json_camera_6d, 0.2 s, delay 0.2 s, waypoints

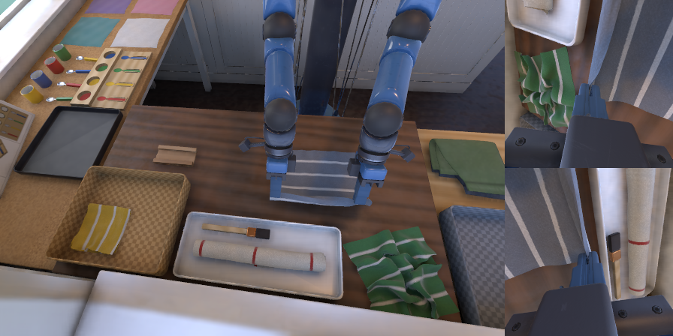R 64 66 685, 0 84 54, -13 54 -83, 3. L 287 82 661, 1 84 54, 13 -54 84, 3. Base. Camera 1540, -6 -49 -87
{"right": {"position": [0.064, 0.066, 0.685], "rotation": [0.992, 0.069, -0.109, -0.129, 0.535, -0.835], "gripper": 0.003}, "left": {"position": [0.287, 0.082, 0.661], "rotation": [-0.992, -0.061, 0.111, 0.127, -0.535, 0.835], "gripper": 0.003}, "base": [0.000, 0.000, 0.000]}

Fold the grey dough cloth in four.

{"right": {"position": [0.064, 0.075, 0.687], "rotation": [0.992, 0.069, -0.109, -0.129, 0.538, -0.833], "gripper": 0.002}, "left": {"position": [0.287, 0.090, 0.662], "rotation": [-0.992, -0.062, 0.111, 0.127, -0.538, 0.833], "gripper": 0.002}, "base": [0.000, 0.000, 0.000]}
